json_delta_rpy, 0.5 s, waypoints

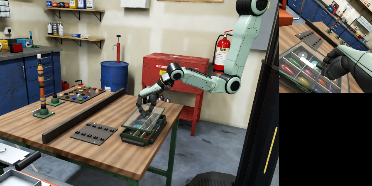R 540 193 98, 1 -1 -100, 99 -15 1, 9, tips 19 45 149, 31 73 150, 8 73 149, -13 51 67. Base. Camera 396 1270 562, 16 -93 -32, -98 -19 5

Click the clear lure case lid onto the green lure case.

{"arm": {"position": {"x": -1.4, "y": 7.8, "z": -16.3}, "rotation": {"roll": 0.1, "pitch": 0.3, "yaw": -2.9}, "grip": 0.00, "thumb": {"thumb_x": 3.0, "thumb_y": 16.0, "thumb_z": -5.0}, "index": {"index_x": -1.8, "index_y": -8.3, "index_z": -2.5}, "middle": {"middle_x": 0.1, "middle_y": -6.1, "middle_z": -2.4}, "ring": {"ring_x": 0.0, "ring_y": -0.4, "ring_z": 0.2}}}
